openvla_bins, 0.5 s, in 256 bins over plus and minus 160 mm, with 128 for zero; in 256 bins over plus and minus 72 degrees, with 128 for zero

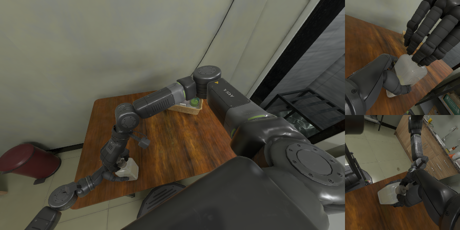R -205 195 467, -1 63 78, -65 59 -48, 23, tips 14 29 124, 20 67 126, 4 66 125, -12 61 122, -28 63 109. L -208 251 536, 90 24 36, 4 78 -63, 60, tips 15 -8 125, 21 -83 126, 4 -83 125, -12 -82 122, -27 -81 109. Base. Head -28 50. Camera 657, 1 -63 -78

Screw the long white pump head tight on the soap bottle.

128 128 128 128 128 128 75 122 101 138 128 149 135 127 139 131 128 131 128 128 131 128 128 128 128 128 128 128 120 128 128 128 128 128 128 128 128 128 128 128 128 128 128 128 128 128 128 128 128
